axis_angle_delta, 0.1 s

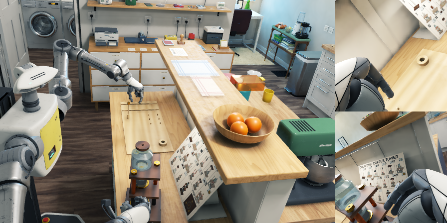R 524 -360 1091, -29 82 -50, 94 33 0, 19, tips 16 33 134, 25 69 135, 6 68 135, -11 69 131. L 443 533 1004, 1 -1 -100, -99 16 -1, 19, tips 15 -26 134, 16 -75 135, 7 -47 80, -11 -44 72. Base. Camera 591 -1080 1888, 3 86 -50, 100 1 8

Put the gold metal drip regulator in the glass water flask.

right position: 0.0 0.0 0.0; gripper: 1.9; thumb: 0.0 0.0 0.0; index: 0.0 0.0 0.0; middle: 0.0 0.0 0.0; ring: 0.0 0.0 0.0
left position: -2.2 4.9 -1.7; rotation: 0.33 0.50 0.80 1.3; gripper: 1.9; thumb: 0.0 -0.1 0.0; index: 0.0 0.0 0.0; middle: 0.0 0.0 0.0; ring: 0.0 0.0 0.0
base: 0.0 0.0 0.0
